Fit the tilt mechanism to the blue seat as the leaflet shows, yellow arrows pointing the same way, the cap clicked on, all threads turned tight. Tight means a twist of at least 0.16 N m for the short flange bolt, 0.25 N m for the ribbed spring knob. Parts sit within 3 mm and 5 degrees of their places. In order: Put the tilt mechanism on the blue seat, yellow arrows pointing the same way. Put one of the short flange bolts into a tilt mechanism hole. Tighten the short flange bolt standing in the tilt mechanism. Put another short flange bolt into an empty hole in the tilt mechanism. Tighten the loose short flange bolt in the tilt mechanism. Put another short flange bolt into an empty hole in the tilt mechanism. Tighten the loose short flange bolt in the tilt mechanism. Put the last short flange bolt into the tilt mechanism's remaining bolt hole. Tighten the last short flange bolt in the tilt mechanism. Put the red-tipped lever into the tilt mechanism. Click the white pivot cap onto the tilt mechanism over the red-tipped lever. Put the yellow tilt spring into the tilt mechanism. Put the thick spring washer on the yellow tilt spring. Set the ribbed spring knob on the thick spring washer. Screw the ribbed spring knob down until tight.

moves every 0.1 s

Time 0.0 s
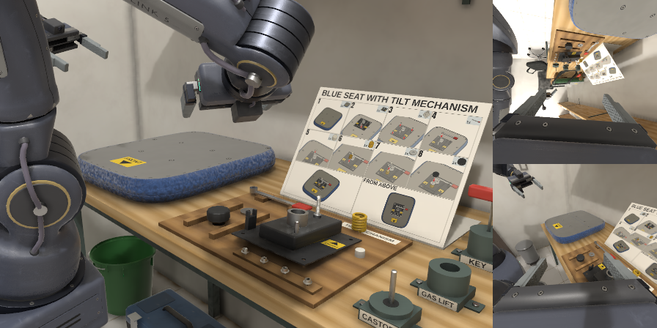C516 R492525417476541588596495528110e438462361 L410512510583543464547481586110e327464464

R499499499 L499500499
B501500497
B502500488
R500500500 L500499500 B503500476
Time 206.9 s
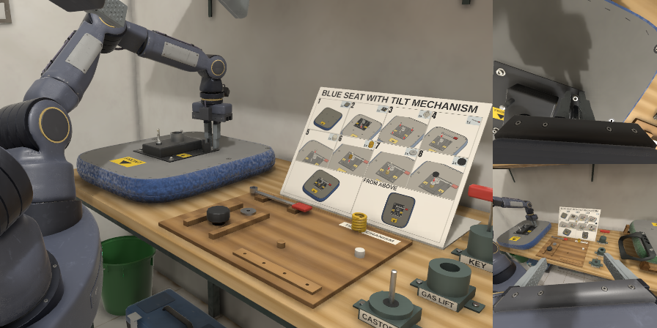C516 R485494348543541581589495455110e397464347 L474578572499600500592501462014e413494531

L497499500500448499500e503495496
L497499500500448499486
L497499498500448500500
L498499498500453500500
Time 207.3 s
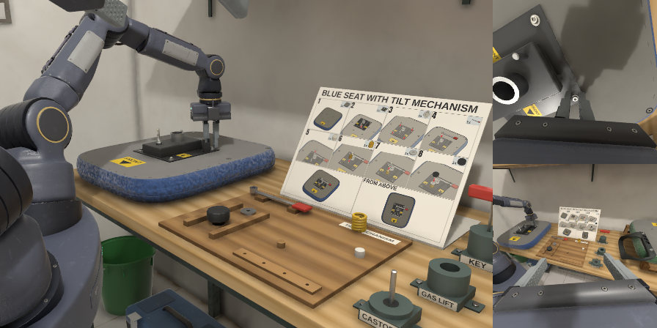C516 R485494348543541581589495455110e397464347 L473578572500600500593500538014e415491529

L499499499501470500500
L499499500500493500500
L499499500500519500500e496504504
L500499500500539500500
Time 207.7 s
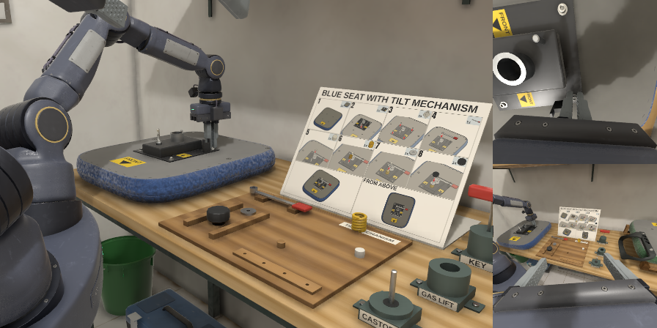C516 R486494348543541581589495455110e397464347 L473578572500600500586500551008e415491528

L500499500500548500500
L500499500500549500500
L500499499500550500500e494507507
L500499499500550500500
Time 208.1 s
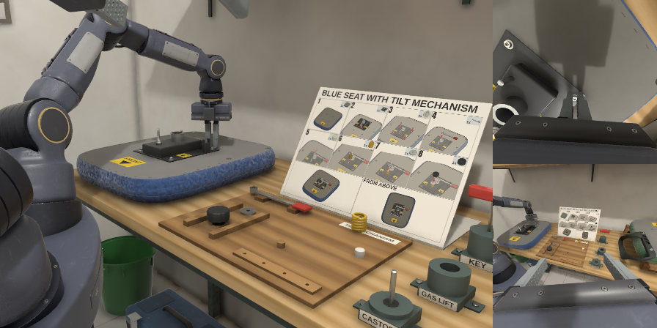C516 R486494348543541581589495455110e397464347 L474578572500600500598500480007e413494531

L500499499500549500500
L500499498500550500500
L500499498500550500500
L499499498500547501510e495506505
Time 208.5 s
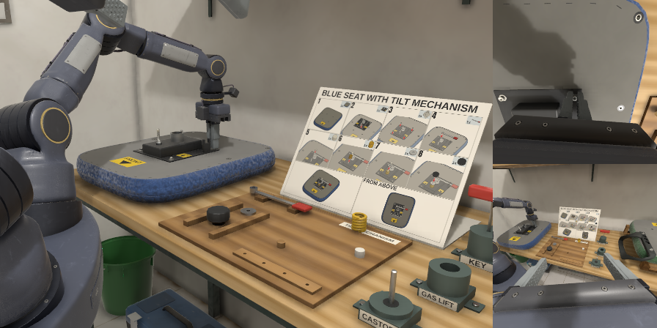C516 R485494348543541581589495455110e397464347 L475578572500600500558500419007e411496533

L499499498500533501506
L498499499500514500500
L498499500500485500500
L498499501500461500500
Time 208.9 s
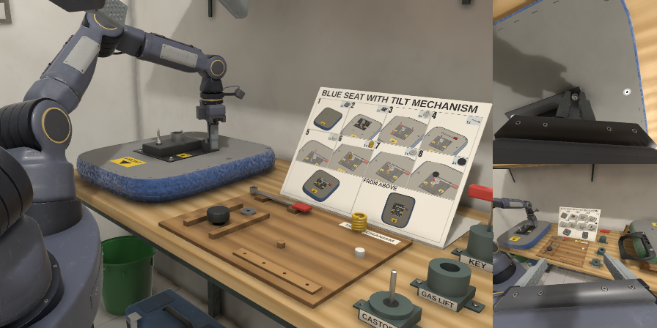C516 R485494348543541581589495455110e397464347 L475578572500600500535500406016e411497533

L499499501501450500500
L498499501501448500500e504495496
L498499500500447500500
L497499500500448500500
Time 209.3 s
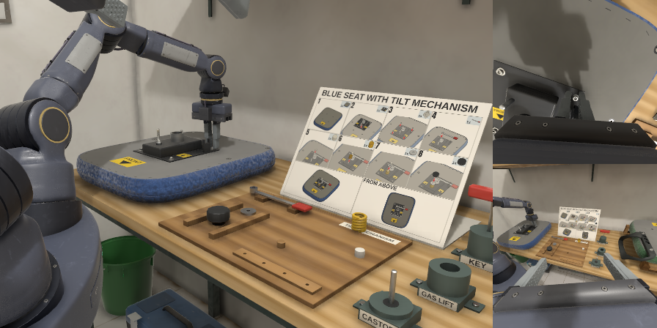C516 R485494348543541581589495455110e397464347 L474578572500600500593500463013e413494531

L498498499500449500500
L498499499500448500487
L498499499500448500500e503495495
L497499498500451500500
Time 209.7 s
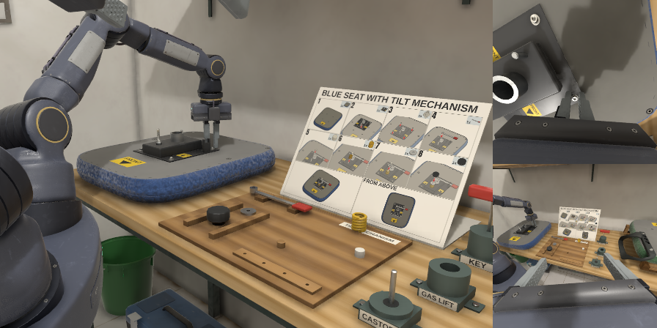C516 R485494348543541581589495455110e397464347 L473578572499600500592501539013e415492529

L498499499501471500500
L499499499501492500500
L499499499500519500500
L500499500499540500500
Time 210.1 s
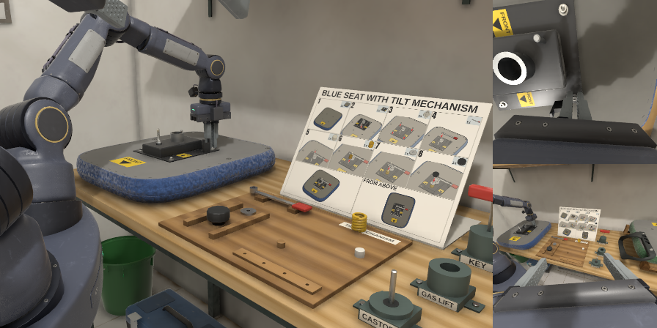C516 R486494348543541581589495455110e397464347 L473578572500600500586500552008e415491528

L500499500499550500500e493508507
L501499499500551500500
L500499499500549500500
L500499499500550500500
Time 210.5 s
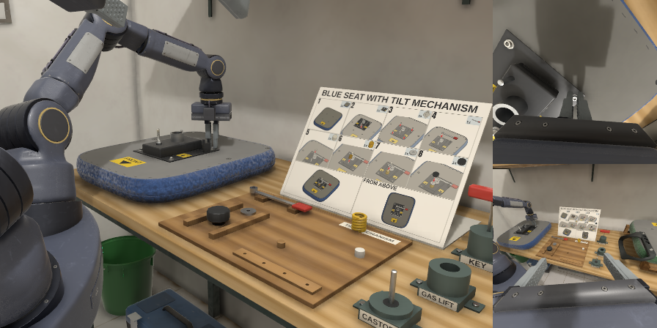C516 R485494348543541581589495455110e397464347 L474578572500600500598500480007e413493530

L500499498500550500500
L500499498500549500500e494507507
L500499498500550501500
L499499498500548501510
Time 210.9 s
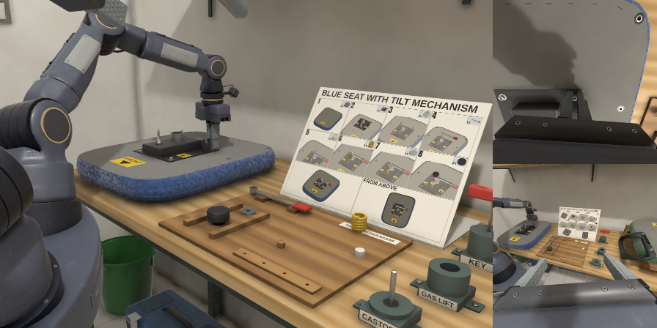C516 R485494348543541581589495455110e397464347 L475578572500600500559500419007e411496533

L499499498500534500507
hold
L498499500500485500500
L499499501500461500500e504498498
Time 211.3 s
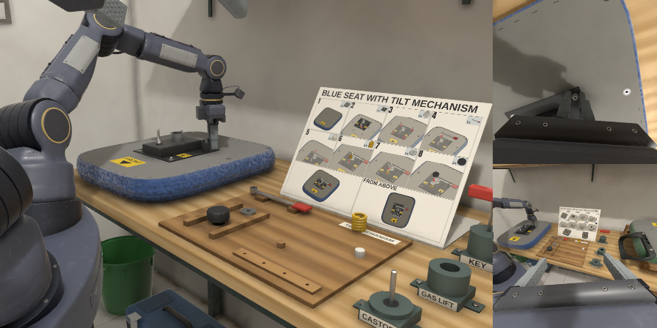C516 R485494348543541581589495455110e397464347 L474578572500600500535500406014e411496533

L499499501500450500500
L498499500500448500500
L498498500500448500500
L497499500500449500500
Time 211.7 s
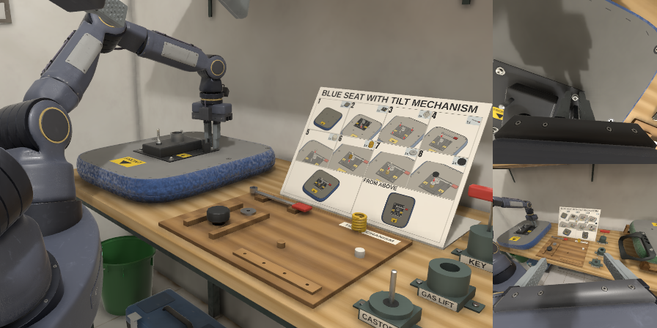C516 R485494348543541581589495455110e397464347 L474578572500600500593500463014e413494531

L497499500500449500500e503496496
L497499499500448500486
L498499499500448500500
L498499499501452500500
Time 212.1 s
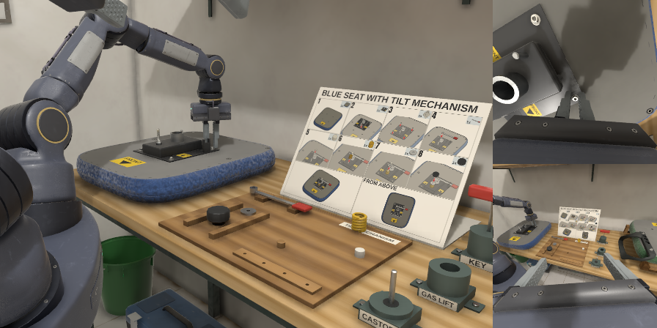C516 R485494348543541581589495455110e397464347 L473578572500600500592500538014e415492529

L499499499501470500500
L499499499500493500500
L499499500500520500500
L500499500500541500500e493506507
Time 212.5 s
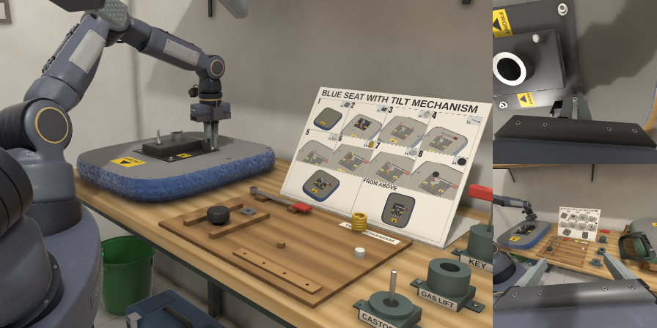C516 R485494348543541581589495455110e397464347 L473578572500600500586500551008e416491528

L500499500500551500500
L501499500499552500500
L500499499500551500500
L500499499500551500500
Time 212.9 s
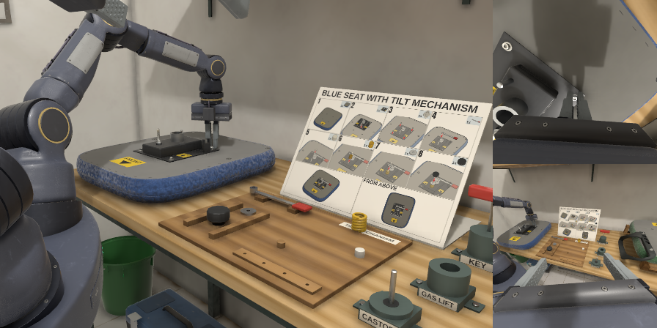C516 R485494348543541581589495455110e397464347 L474578572500600500599500486007e413494531

L500499498500551500500e494507507
L500499498500552500500
L500499498500551500500
L499499498500548501510
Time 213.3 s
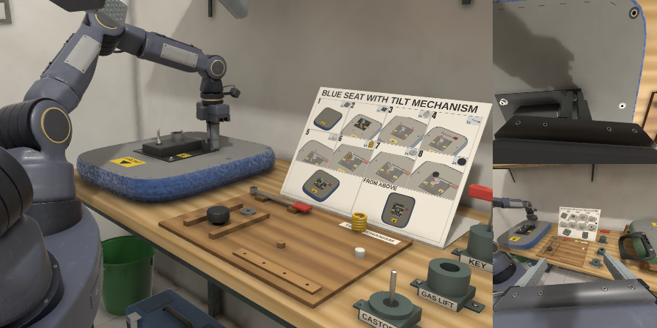C516 R485494348543541581589495455110e397464347 L475578572500600500553500415007e411496533

L499499498500529501507
L498499499500511500500
hold
hold
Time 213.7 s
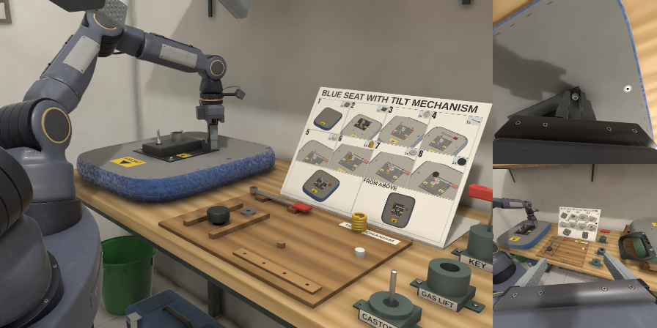C516 R485494348543541581589495455110e397464347 L474578572500600500529500404015e410497534

hold
hold
hold
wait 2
L499499500500479500500
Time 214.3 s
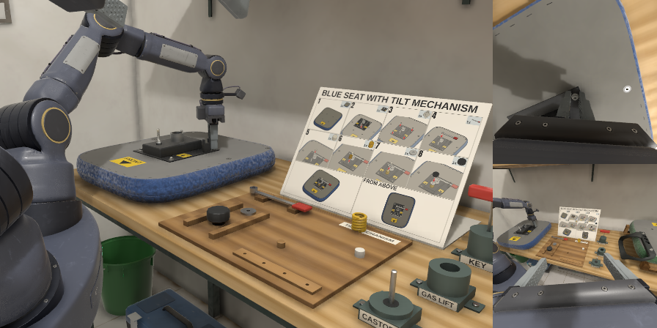C516 R485494348543541581589495455110e397464347 L475578572500600500533500406014e410497534

L499499501500457500500e503497497
L499499501500449500500
L498499501500448500500
L498498500500449500500
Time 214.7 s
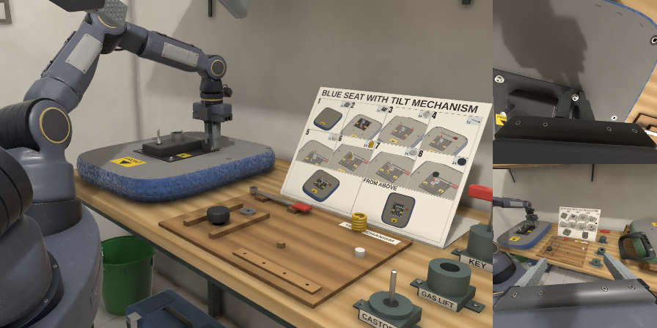C516 R485494348543541581589495455110e397464347 L474578572500600500589500453014e412495532

L497499500500448500500e503495496
L497499500501448500500
L497499499501448500486
L498499498500448500500
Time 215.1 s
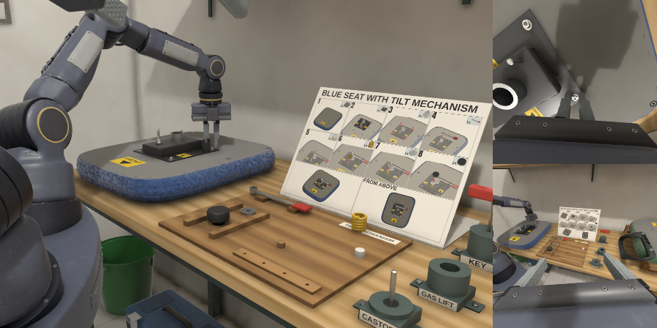C516 R485494348543541581589495455110e397464347 L473578572500600500598500519014e414492529

L498500499500451500500
L498499500500470500500
L499499499500493500500
L499499500500519500500e495503504
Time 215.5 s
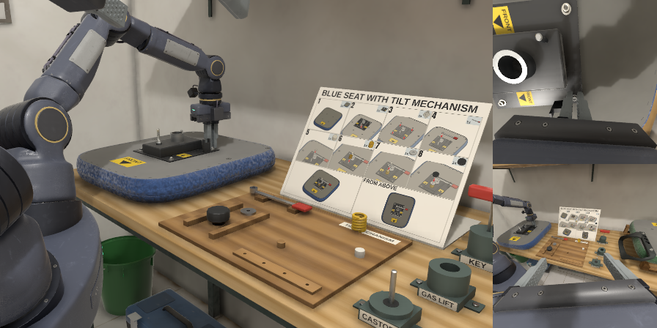C516 R485494348543541581589495455110e397464347 L473578572500600500582500557008e416491528

L500499500500540500500
L501499500500549500500
L501499499500550500500
L501499499500550500500e494507506
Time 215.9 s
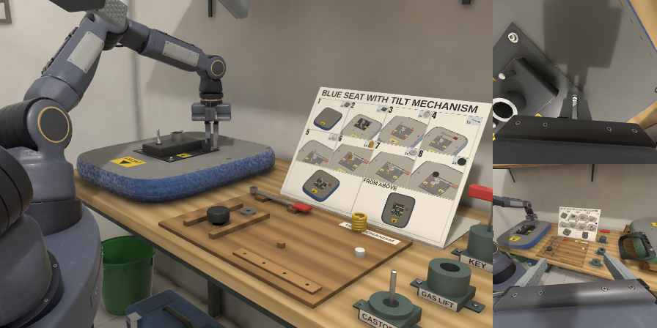C516 R485494348543541581589495455110e397464347 L474578572500600500599500490008e414493530

L500499498500550500500
L500499498500550500500
L500499498500550500500
L499499498500549501500e495507506
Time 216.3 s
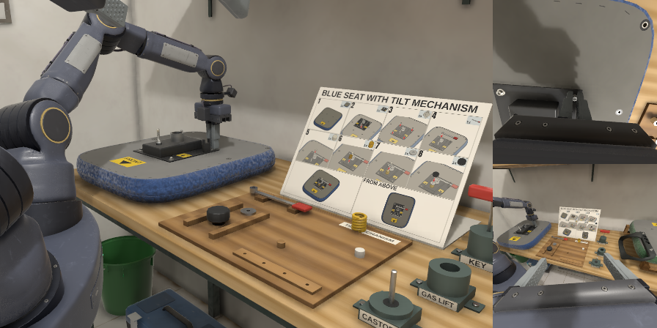C516 R485494348543541581589495455110e397464347 L475579572500600500565500424007e412495532

L499499498500547501510
L499499498500533501506
hold
L498499500500485500500
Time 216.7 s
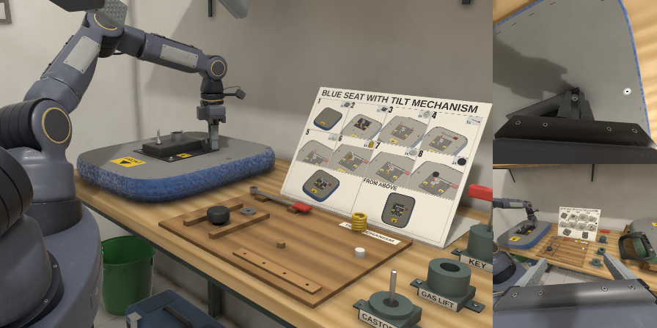C516 R485494348543541581589495455110e397464347 L475579572500600500535500406013e410497534

L498498501500461500500
L498498501500450500500e504496496
L498499500500447500500
L498500500500449500500
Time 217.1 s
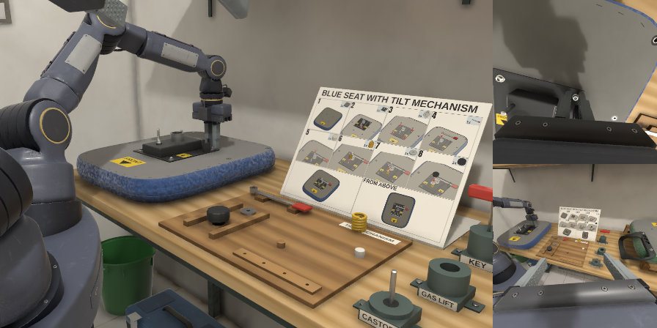C516 R485494348543541581589495455110e397464347 L474578572500600500584500445013e412495532

L498499500500448500500
L498499500500448500500
L497499499501449500487e503494496
L497499499501448500500
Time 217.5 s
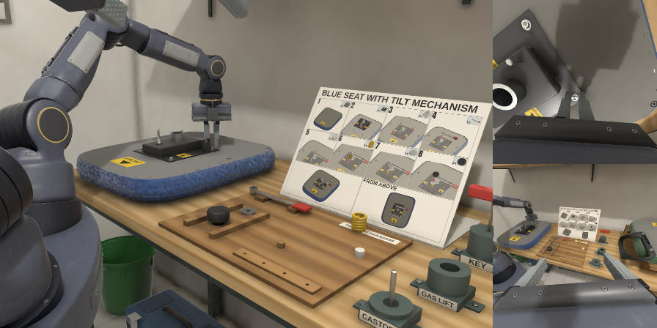C516 R485494348543541581589495455110e397464347 L473578572499600500596501529013e414492529

L497499499500451499500
L499499499500470499500
L499499499500493500500
L500499499500519500500
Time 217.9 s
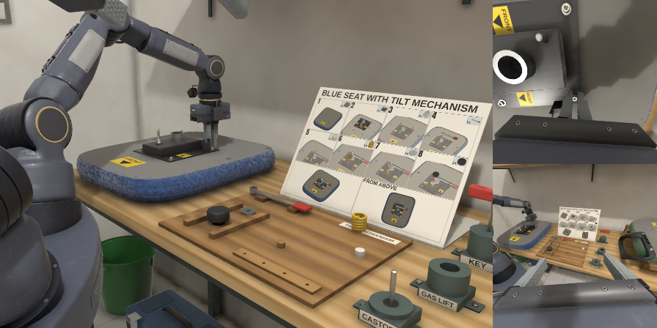C516 R485494348543541581589495455110e397464347 L473578572500600500582500557008e416491528

L500499500500540500500
L501499499500548500500e494507506
L500499499500550500500
L500499499500549500500
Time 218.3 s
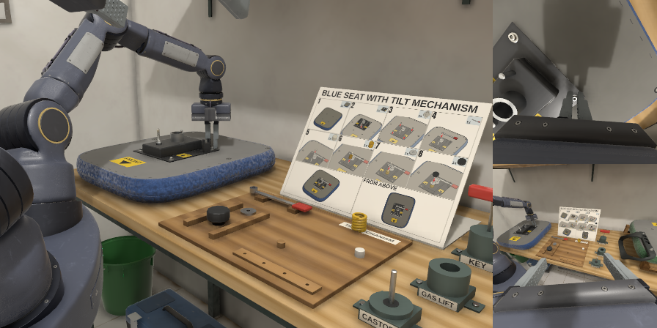C516 R486494349543541581589495455110e397464347 L474578572500600500600500490008e414493530

L500499498500551500500
L500499498500551500500
L500499498499550501500e494508507
L499499497499550501500
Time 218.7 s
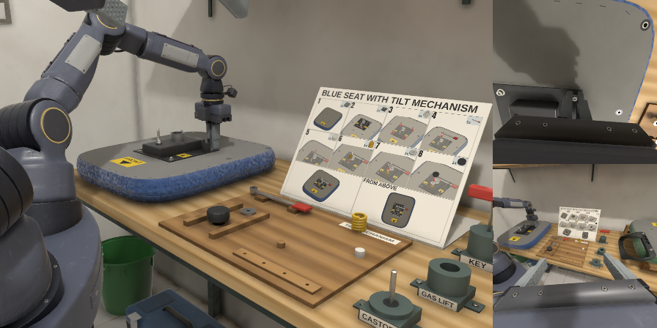C516 R485494348543541581589495455110e397464347 L475579572500600500565500424008e412496532

L499499497500547500510
L498499498500532500506
hold
L499499500500485500500
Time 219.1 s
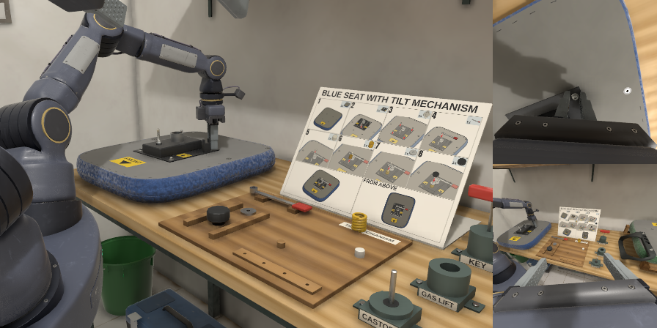C516 R485494348543541581589495455110e397464347 L474579572500600500535500406018e410497534

L500499501500461500500
L499499501500450500500e504496496
L498499500500449500500
L497499500500449500500
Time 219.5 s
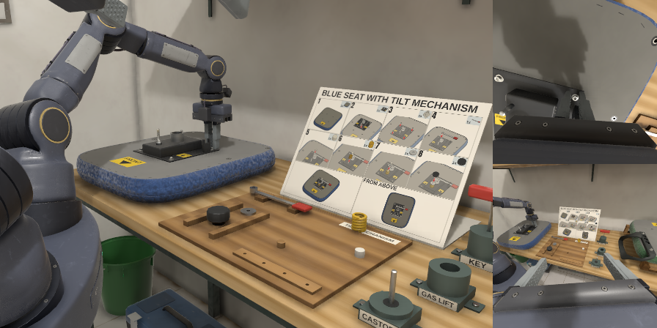C516 R485494348543541581589495455110e397464347 L474579572500600500588500453014e412495532

L497499500500449500500
L497499500500448500500e504495495
L497499499500449500486
L498499499500447500500
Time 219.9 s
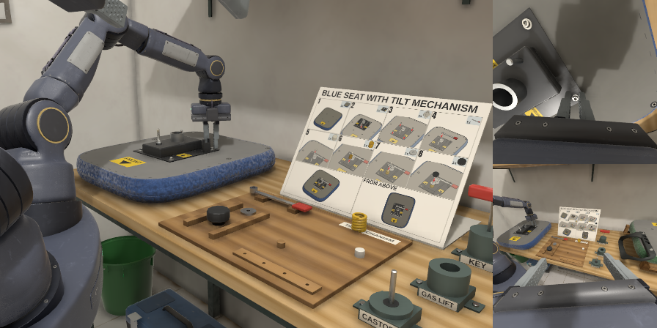C516 R485494348543541581589495455110e397464347 L473579572500600500596500529014e414492529

L498499499501452500500
L499499499501471500500e501497498
L499499499500494500500
L499499499500520500500
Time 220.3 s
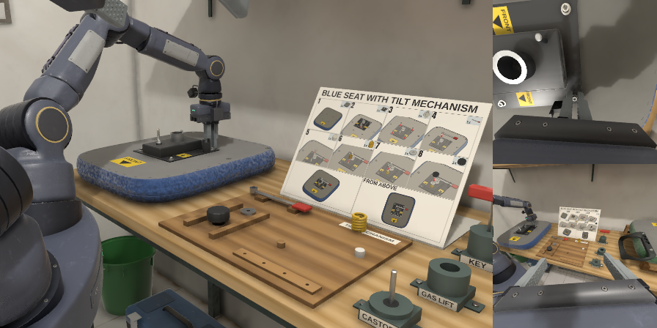C516 R485494348543541581589495455110e397464347 L473579572500600500582500557008e415491528

L500499500500541500500
L501499499499551500500
L501499499499552500500
L500499499500552500500e494507507
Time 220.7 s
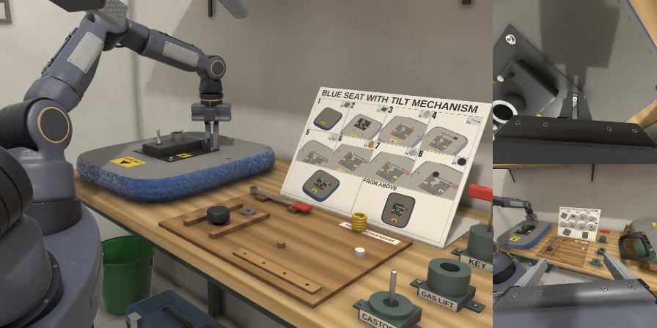C516 R485494348543541581589495455110e397464347 L474579572500600500599500486008e414493530

L500499499500551500500
L500499499500551500500
L500499498500552500500
L500499498500551500500e494507506
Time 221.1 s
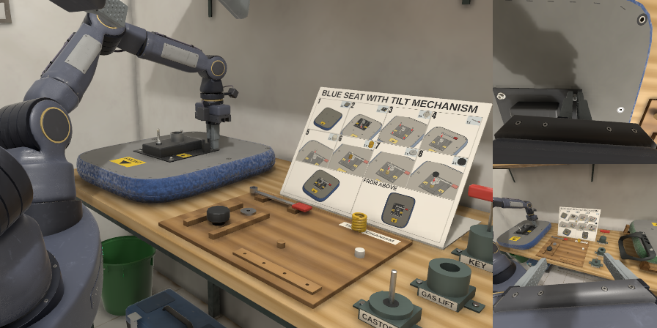C516 R486494348543541581589495455110e397464347 L475579572500600500561500420007e412495532

L499499498500547500510
L499499499500529500507
L499499499500511500500
L499499499500502500500
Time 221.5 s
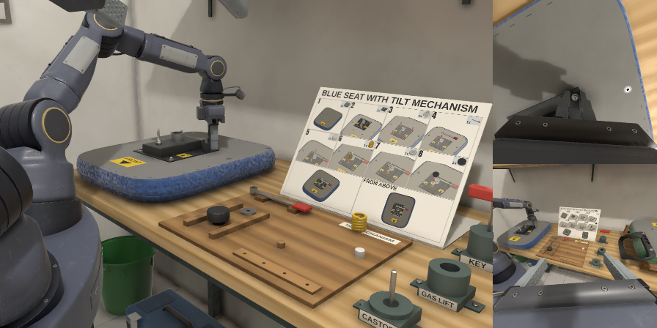C516 R485494348543541581589495455110e397464347 L475579572500600500529500404017e410497534

hold
hold
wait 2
L499499500500478500500
L498499501500457500500
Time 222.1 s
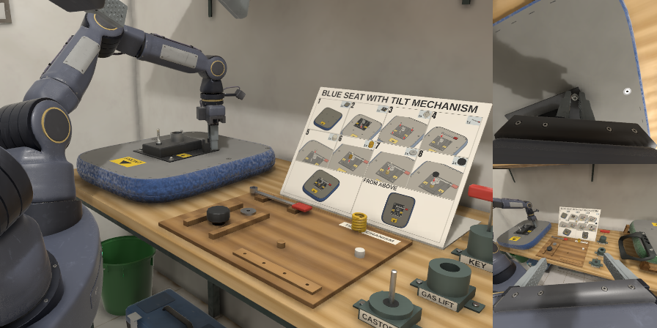C516 R485494348543541581589495455110e397464347 L475579572500600500541500409014e411497533

L498498501501450500500e504495496
L498498501501448500500
L498499500500447500500
L498499500500448500500
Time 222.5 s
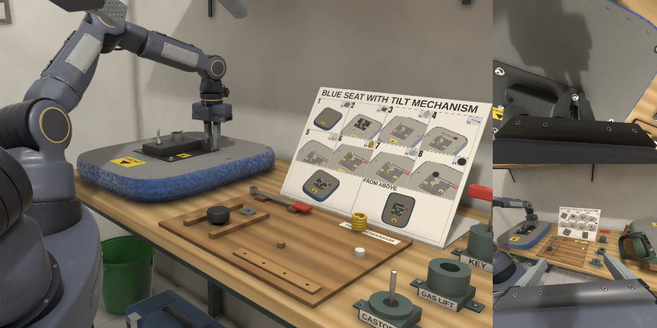C516 R485494348543541581589495455110e397464347 L474578572500600500589500454014e413494531

L497499500500449500500
L497499500500449500486e502496496
L497499499500449500500
L497499499500452500500
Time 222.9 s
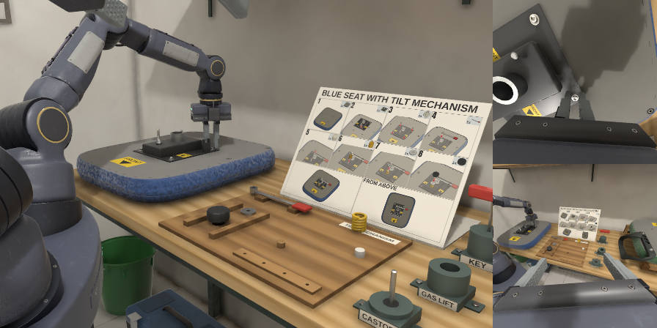C516 R485494348543541581589495455110e397464347 L473579572499600500592501538014e415492529

L499499498501470499500
L499499499501491500500
L500499499500519500500
L500499500499540500500
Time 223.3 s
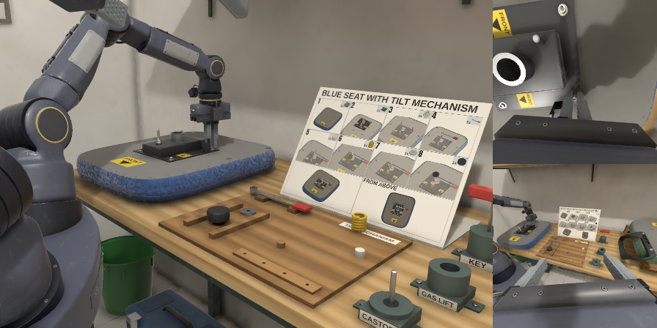C516 R485494348543541581589495455110e397464347 L473578572500600500582500557008e415491528

L501499499499549500500e494507507
L501499499500550500500
L501499499500550500500
L500499498500550500500
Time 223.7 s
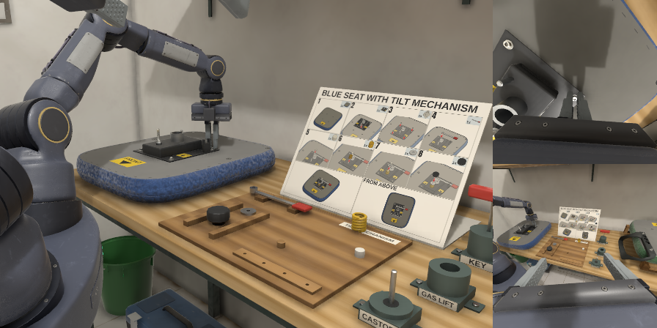C516 R485494348543541581589495455110e397464347 L474579572500600500598500480007e413494531

L500499498500550500500e494507506
L500499498500551500500
L499499497500549500500
L499499498500546501510
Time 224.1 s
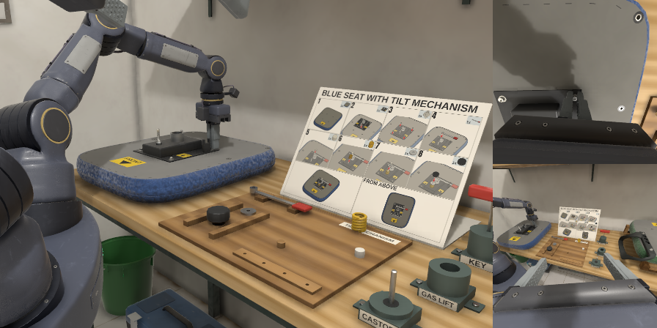C516 R485494348543541581589495455110e397464347 L475579572501600500558500418007e411496533

L498499498500532501507
hold
L498499500500485500500e500501501
L499499501500461500500
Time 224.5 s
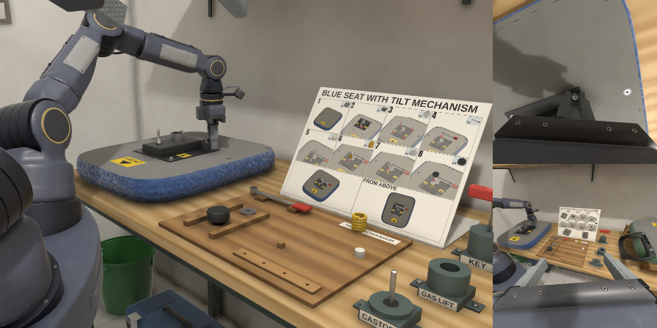C516 R485494348543541581589495455110e397464347 L474579572500600500541500409014e410497533

L499499501500450500500
L499499500500448500500
L498499500500448500500
L497499500500448500500e503495496
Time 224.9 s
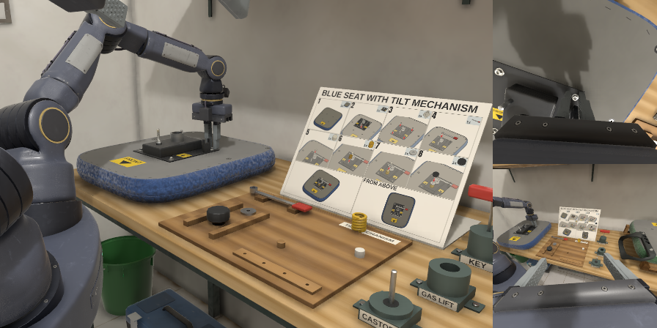C516 R485494348543541581589495455110e397464347 L474579572499600500593500462014e413494531

L497499500501448500500
L497499500501449500486
L498499499500449500500
L498499498500452500500
